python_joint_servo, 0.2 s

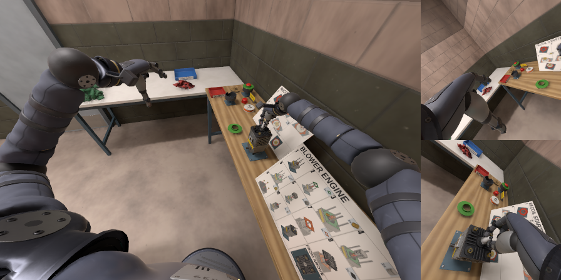R joints 79 16 -81 51 62 -52 25, 757 -95 1078, 2 0 -100, 97 25 2, 0, tips 6 40 124, 25 56 126, 6 45 69, -10 42 62, -22 41 55. L joints 38 66 -3 128 57 -77 33, 519 329 1325, 47 -5 -88, -88 8 -47, 96, tips 15 13 123, 24 -106 124, 6 -106 126, -10 -40 66, -22 -39 60. Torso joints 842. Base. Camera 128 22 1554, 66 19 -72, 27 -96 0
right.servo_j([1.384, 0.273, -1.418, 0.885, 1.090, -0.916, 0.445])
right.gripper.move(0.000)
right.move_thumb(0.006, 0.040, 0.124)
right.move_index(0.025, 0.056, 0.126)
right.move_middle(0.006, 0.045, 0.069)
right.move_ring(-0.010, 0.042, 0.062)
right.move_little(-0.022, 0.041, 0.055)
left.servo_j([0.655, 1.155, -0.060, 2.229, 0.992, -1.342, 0.580])
left.gripper.move(0.096)
left.move_thumb(0.015, 0.013, 0.123)
left.move_index(0.024, -0.106, 0.124)
left.move_middle(0.006, -0.106, 0.126)
left.move_ring(-0.010, -0.040, 0.066)
left.move_little(-0.022, -0.039, 0.060)
torso.move(0.842)
base.move(0.000, 0.000, 0.000)

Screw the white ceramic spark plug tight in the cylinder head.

right.gripper.move(0.003)
right.move_thumb(0.011, 0.034, 0.124)
right.move_index(0.021, 0.061, 0.126)
right.move_middle(0.006, 0.045, 0.068)
left.move_ring(-0.010, -0.040, 0.065)
left.move_little(-0.021, -0.039, 0.059)
